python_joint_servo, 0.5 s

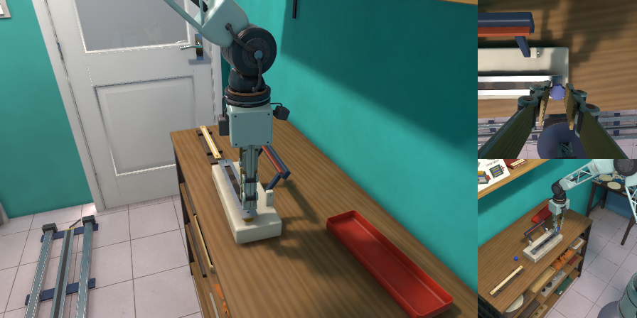R joints -1 28 106 0 46 -167, 747 16 129, 0 0 -100, -20 -98 0, 26. Torso joints 25. Camera 540 -580 613, 25 82 -52, 95 -31 -2
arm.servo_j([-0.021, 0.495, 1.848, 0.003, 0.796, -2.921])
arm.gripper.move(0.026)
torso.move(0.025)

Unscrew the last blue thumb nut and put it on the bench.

arm.servo_j([0.082, 0.490, 1.882, 0.000, 0.767, -2.448])
arm.gripper.move(0.000)
